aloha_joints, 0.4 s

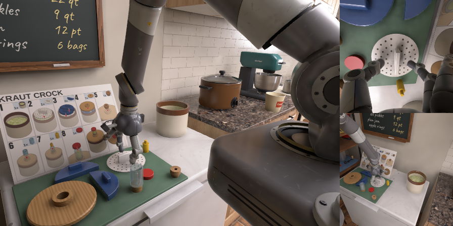R joints -30 48 -16 106 20 27 -22, 591 158 51, 11 2 -99, 98 17 11, 61, tips 0 -44 176, 30 122 159, 0 41 178, -30 124 158. Torso joints 883. Camera -83 398 472, 80 -50 -34, -52 -85 5
[-0.517, 0.830, -0.272, 1.856, 0.355, 0.464, -0.379, 0.40, 0.000, -0.044, 0.176, 0.030, 0.122, 0.159, 0.000, 0.041, 0.178, -0.030, 0.124, 0.158, 0.883]

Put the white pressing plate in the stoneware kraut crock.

[-0.518, 0.830, -0.272, 1.856, 0.355, 0.465, -0.379, 0.31, 0.000, -0.037, 0.176, 0.030, 0.124, 0.157, 0.000, 0.033, 0.178, -0.030, 0.125, 0.157, 0.883]
